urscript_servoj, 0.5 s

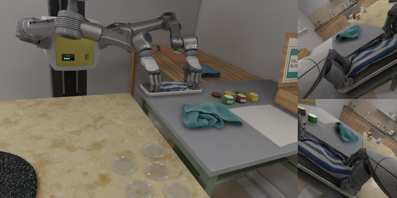R joints 111 6 -86 90 70 -82 117, 562 275 821, 1 9 -100, 100 -9 0, 48, tips 13 18 134, 25 83 135, 7 83 136, -11 83 131. L joints 87 106 -93 119 88 -41 32, 571 487 822, -1 -9 -100, -100 10 0, 27, tips 15 -29 134, 25 -72 135, 7 -72 135, -11 -73 131. Torso joints 465. Base. Camera 1417 -285 1245, -76 48 -44, 48 87 13
servoj([1.9305, 0.1083, -1.5080, 1.5668, 1.2154, -1.4348, 2.0394]) # right
rq_move(136) # right
set_thumb([0.013, 0.018, 0.134]) # right
set_index([0.025, 0.083, 0.135]) # right
set_middle([0.007, 0.083, 0.136]) # right
set_ring([-0.011, 0.083, 0.131]) # right
servoj([1.5164, 1.8474, -1.6213, 2.0778, 1.5293, -0.7180, 0.5617]) # left
rq_move(190) # left
set_thumb([0.015, -0.029, 0.134]) # left
set_index([0.025, -0.072, 0.135]) # left
set_middle([0.007, -0.072, 0.135]) # left
set_ring([-0.011, -0.073, 0.131]) # left
set_torso([0.465])
set_base([0.000, 0.000, 0.0000])

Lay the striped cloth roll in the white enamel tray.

servoj([1.9289, 0.1078, -1.5062, 1.5647, 1.2191, -1.4336, 2.0370]) # right
rq_move(162) # right
set_thumb([0.014, 0.023, 0.134]) # right
set_index([0.025, 0.078, 0.135]) # right
set_middle([0.007, 0.077, 0.136]) # right
set_ring([-0.011, 0.078, 0.131]) # right
servoj([1.5126, 1.8471, -1.6231, 2.0791, 1.5219, -0.7104, 0.5653]) # left
rq_move(212) # left
set_thumb([0.016, -0.034, 0.134]) # left
set_index([0.025, -0.068, 0.135]) # left
set_middle([0.007, -0.068, 0.135]) # left
set_ring([-0.011, -0.069, 0.131]) # left
set_base([0.000, 0.000, 0.0001])
